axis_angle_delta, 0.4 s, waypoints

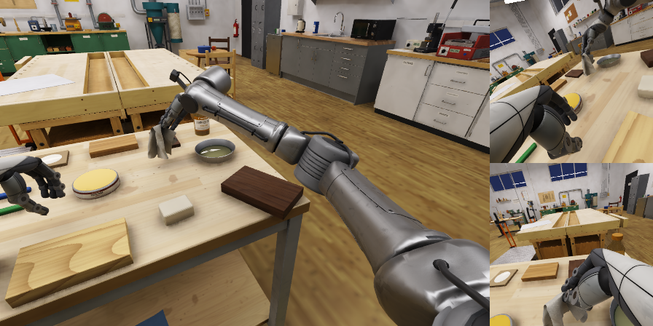R 893 -155 145, 19 64 -74, 96 -28 0, 0, tips 17 41 135, 26 53 135, 6 54 135, -11 52 131. L 698 141 97, 5 -22 -97, -88 44 -15, 30, tips 15 -27 134, 25 -73 135, 7 -74 135, -11 -74 131. Camera 136 -41 449, 75 -39 -53, -46 -89 0

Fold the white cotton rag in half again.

right position: -0.2 0.0 0.2; rotation: -0.93 0.21 0.30 0.9; thumb: 0.2 1.7 -0.7; index: -0.3 -0.9 -0.3; middle: 0.0 -0.4 -0.2; ring: 0.0 0.0 0.0
left position: 0.3 -0.5 0.5; rotation: -0.84 0.46 0.29 3.4; gripper: 4.0; thumb: -0.1 0.6 0.0; index: 0.0 -0.7 0.0; middle: 0.0 -0.7 0.0; ring: 0.0 -0.7 0.0
